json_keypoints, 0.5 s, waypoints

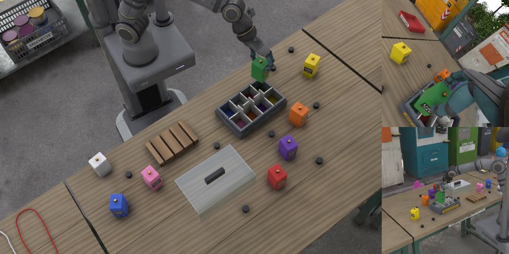R 455 309 172, 0 0 -100, 94 34 0, 45, tips 13 10 104, 20 67 105, 5 67 105. Base. Camera 1204 -217 1285, -50 16 -85, 46 88 -10
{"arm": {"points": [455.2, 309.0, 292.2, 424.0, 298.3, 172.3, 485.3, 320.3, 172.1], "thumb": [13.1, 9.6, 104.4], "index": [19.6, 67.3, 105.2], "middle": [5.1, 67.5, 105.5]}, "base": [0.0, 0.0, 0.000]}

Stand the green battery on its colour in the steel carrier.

{"arm": {"points": [463.6, 309.3, 280.2, 438.5, 304.8, 160.2, 488.3, 314.0, 160.1], "thumb": [12.1, 23.6, 102.4], "index": [19.0, 59.5, 104.4], "middle": [5.0, 59.9, 103.3]}}
